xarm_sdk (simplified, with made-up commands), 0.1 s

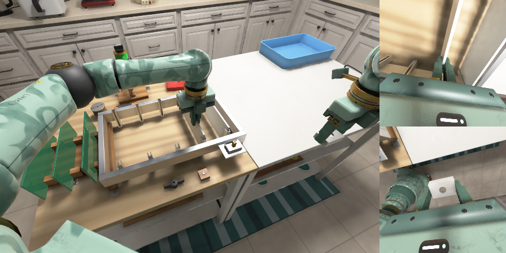R 528 -247 183, 1 0 -100, 64 -77 1, 55. L 533 130 105, 0 0 -100, 64 -77 0, 5. Base. Camera 133 5 542, 63 23 -74, 33 -94 -1
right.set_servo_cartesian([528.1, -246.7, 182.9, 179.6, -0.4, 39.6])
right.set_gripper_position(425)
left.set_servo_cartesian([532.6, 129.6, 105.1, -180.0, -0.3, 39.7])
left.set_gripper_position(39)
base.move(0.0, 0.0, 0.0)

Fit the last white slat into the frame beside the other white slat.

right.set_servo_cartesian([528.3, -246.6, 183.0, 179.7, -0.5, 39.6])
right.set_gripper_position(349)
left.set_servo_cartesian([532.5, 130.3, 103.1, -179.9, -0.4, 39.7])
left.set_gripper_position(209)
